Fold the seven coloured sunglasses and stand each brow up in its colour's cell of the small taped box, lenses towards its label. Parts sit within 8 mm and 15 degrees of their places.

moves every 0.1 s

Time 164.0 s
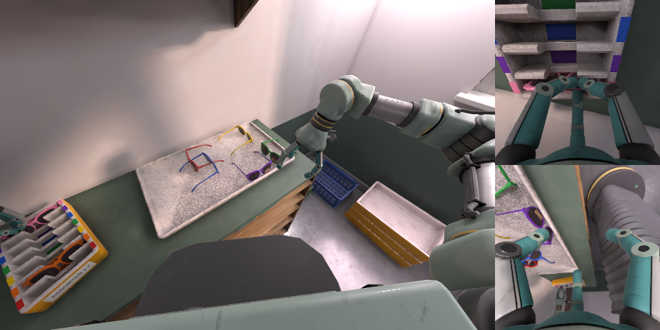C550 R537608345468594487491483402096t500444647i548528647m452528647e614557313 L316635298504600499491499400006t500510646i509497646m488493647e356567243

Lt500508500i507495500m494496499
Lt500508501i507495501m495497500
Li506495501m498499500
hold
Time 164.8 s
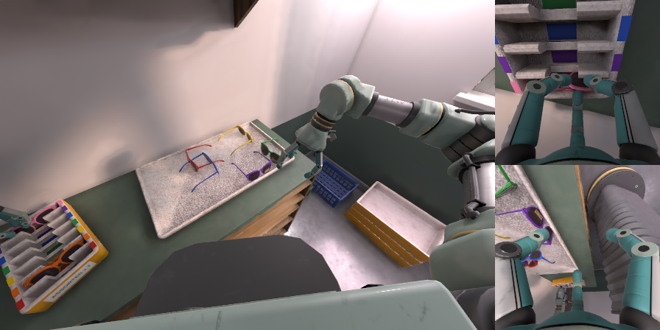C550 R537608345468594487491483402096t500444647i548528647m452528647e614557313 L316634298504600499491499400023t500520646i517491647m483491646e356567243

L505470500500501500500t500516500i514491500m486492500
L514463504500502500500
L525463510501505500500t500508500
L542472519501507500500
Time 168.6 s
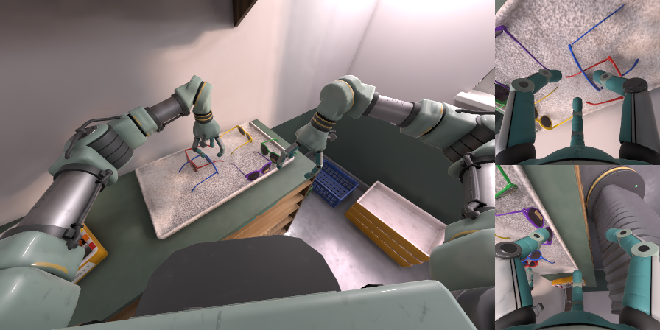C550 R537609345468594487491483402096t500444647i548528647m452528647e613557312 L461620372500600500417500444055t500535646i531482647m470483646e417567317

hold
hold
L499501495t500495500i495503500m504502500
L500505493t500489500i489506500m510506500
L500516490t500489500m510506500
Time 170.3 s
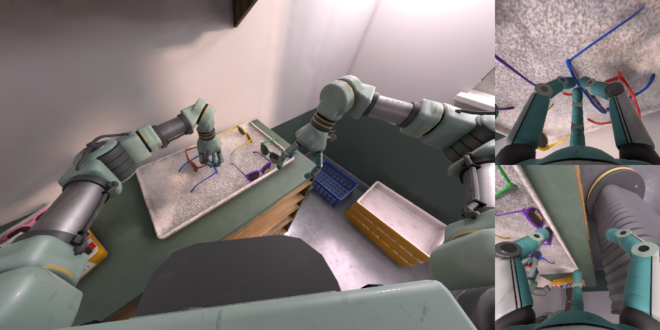C550 R537609345468594487491483402096t500444647i548528647m452528647e613557312 L462636369500600500417500444008t500512647i509494647m489494648e416576314

Lt500494496i492505495m508505495
Lt500489493i486509490m514509490
Lt500485491i483512488m517511488
L499496498i486511490m514510490
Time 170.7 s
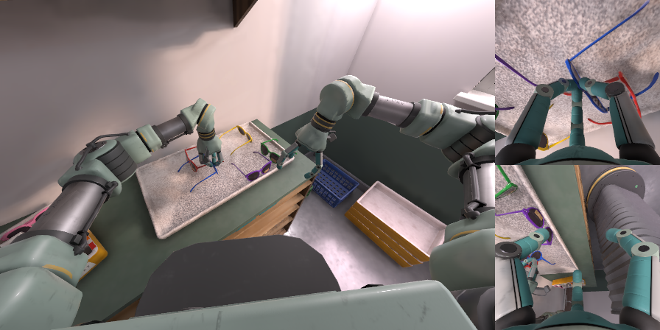C550 R537609345468594487491483402096t500444647i548528647m452528647e613557312 L462636369500600500417500444002t500511646i505495645m493495645e416576314

L499492498i485511489m515510489
L499480499
L499463499m514509490
R498499498 L498447498500502500500
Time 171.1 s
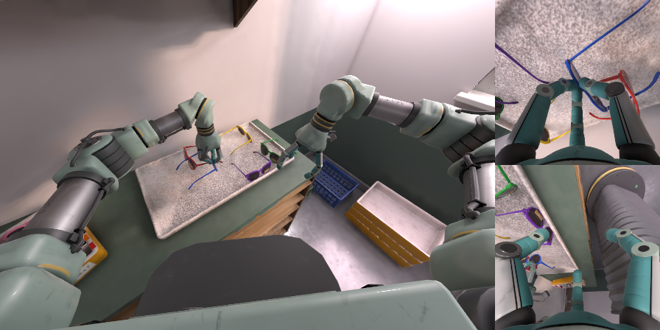C550 R537609344468594487491483402096t500444647i548528647m452528647e613557312 L462631369500600500417500444002t500511646i505495645m493495645e416573315

R496499498 L497438495500505500500
R491499497 L495443489500512500500
R484500496 L492458482500521500500
R475501495 L488475473500532500500
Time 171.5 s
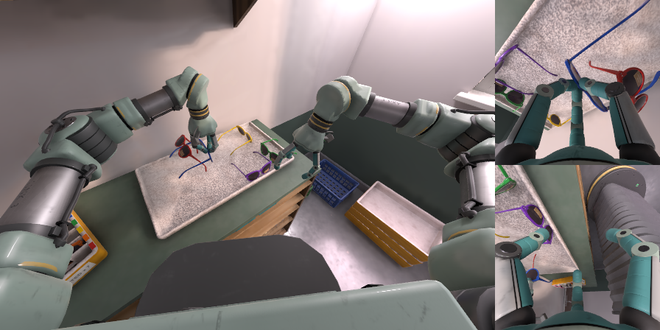C550 R535609344468594487491483402096t500444647i548528647m452528647e612557313 L460613367500600500412500453002t500511646i505495645m493495645e412561315

R467502494 L484488466500542500500
R462502493 L482495460499550500500
R459502492 L480498457499554500500
R459503492 L480498455499556500500
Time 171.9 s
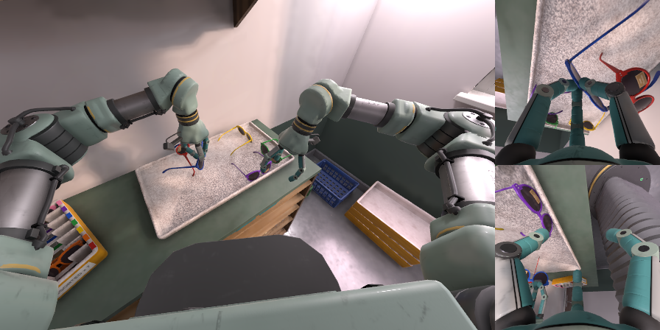C550 R522610342468594487491483402096t500444647i548528647m452528647e605558318 L455610353500600500401500511001t500511646i505495645m493495645e401557310

R459503492 L480499455499557500500
R459503492 L481499455499557500500
R459503492 L481499455499557500500
R459503492 L481499455499557500500
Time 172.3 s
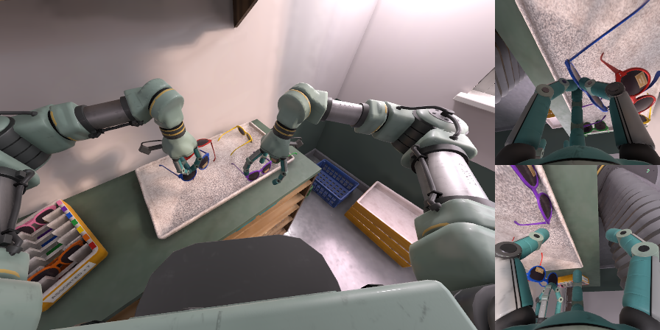C550 R509612340469594486491483402096t500444647i548528647m452528647e595560324 L449610339500600500428500569001t500511646i505495645m493495645e390554303

R459503492 L481499455499557500500
R460503493 L481498456500556500500
R461503493 L482498457500554499500
R465502493 L484498462500549499500
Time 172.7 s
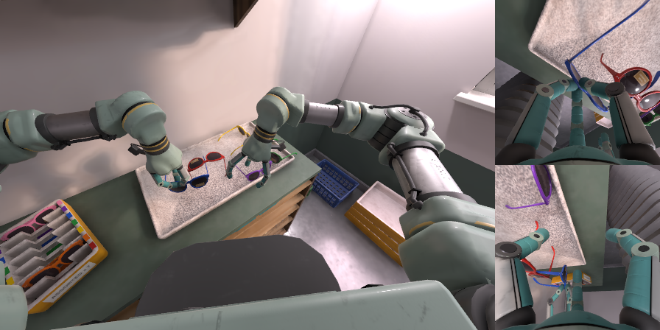C550 R496613337469594486491483402096t500444647i548528647m452528647e584562329 L443610325500600500483500599001t500511646i505495645m493495645e381550295

R471502494 L487499468499541500500
R479501495 L490499476499530500500
R488500497 L494499485499519500500
R494499498 L498499492
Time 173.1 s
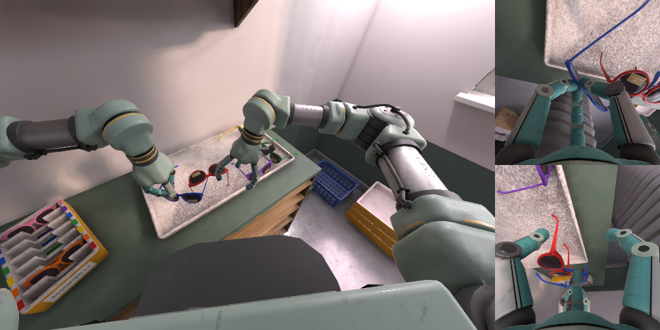C550 R489614336469594487491483402096t500444647i548528647m452528647e577563332 L440610317500600499517501599001t500511646i505495645m493495645e376548289

R499499499
L501498498
hold
hold
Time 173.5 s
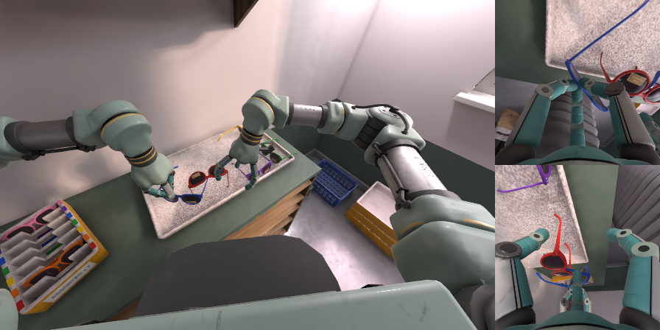C550 R488614336468594487491483402096t500444647i548528647m452528647e576563332 L439610317500600499518501598001t500511646i505495645m493495645e376548288

hold
hold
L502498500
L503498500
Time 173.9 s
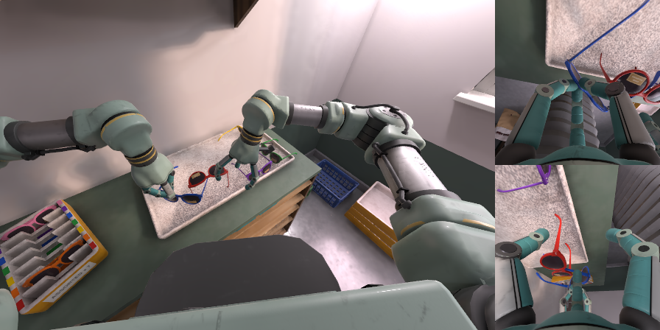C550 R488614336468594487491483402096t500444647i548528647m452528647e576563332 L439610317500600499518501598001t500511646i505495645m493495645e376548288

hold
hold
hold
hold
R495507500500499500500
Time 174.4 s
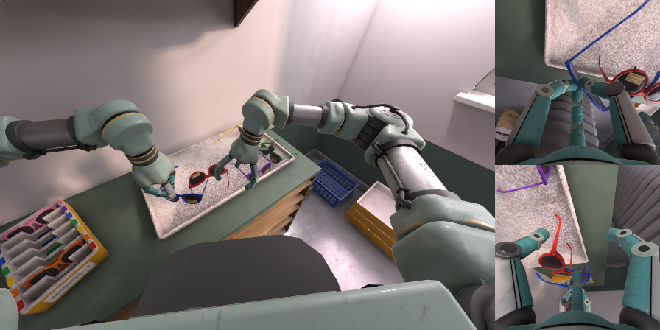C550 R488614336468594487491483402096t500444647i548528647m452528647e576563332 L440610317500600499518501598001t500511646i505495645m493495645e376548289

R488516501
R476520501500498500500
R467517501500498500500
R459509497500498500500
